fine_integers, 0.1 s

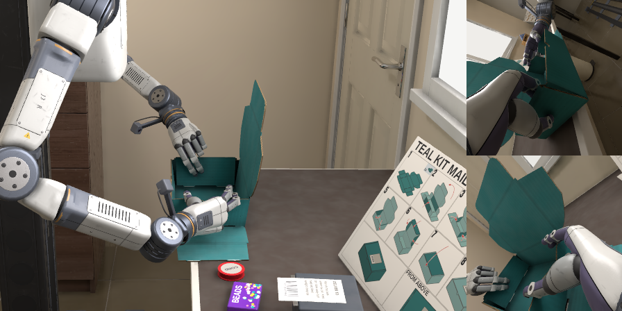R 319 -132 80, 0 100 -8, 99 1 11, 82, tips 20 2 126, 24 97 126, 8 99 126, -10 42 59, -21 41 53. L 302 99 49, 50 -27 -83, 1 95 -31, 17, tips 13 -31 123, 23 -64 124, 6 -63 125, -10 -43 56, -22 -42 51. Base. Camera 240 -1583 720, 9 93 -35, 100 -8 3
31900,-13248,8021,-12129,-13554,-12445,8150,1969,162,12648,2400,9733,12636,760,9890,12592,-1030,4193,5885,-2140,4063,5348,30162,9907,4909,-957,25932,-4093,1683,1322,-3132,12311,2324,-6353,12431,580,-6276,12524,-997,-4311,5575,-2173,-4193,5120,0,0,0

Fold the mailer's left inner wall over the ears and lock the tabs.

31979,-13251,7860,-12131,-13554,-12450,8328,1499,-32,12583,2396,9801,12619,617,9912,12594,-1010,4177,5915,-2048,4057,5414,30155,9437,4777,-672,26068,-3021,2022,1222,-3032,12311,2424,-6753,12532,680,-6777,12624,-1008,-4335,5536,-2137,-4191,5126,5,-13,-1
